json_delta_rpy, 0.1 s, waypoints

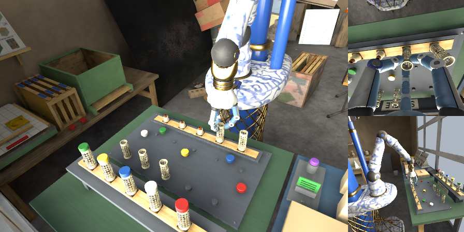R 409 102 82, 1 -1 -100, 62 79 0, 19, tips 0 -14 146, 16 9 145, -17 9 146. Base. Camera 946 337 566, -62 -50 -60, -57 82 -9

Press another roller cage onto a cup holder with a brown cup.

{"arm": {"position": {"x": 0.0, "y": 0.0, "z": -1.1}, "rotation": {"roll": -0.1, "pitch": 0.1, "yaw": 0.0}, "grip": 0.16, "thumb": {"thumb_x": 0.0, "thumb_y": -2.1, "thumb_z": 0.3}, "index": {"index_x": 1.6, "index_y": 1.7, "index_z": 0.3}, "middle": {"middle_x": -1.7, "middle_y": 1.4, "middle_z": 0.3}}, "base": {"forward": 0.2, "left": 0.2, "turn_left": 0.0}}
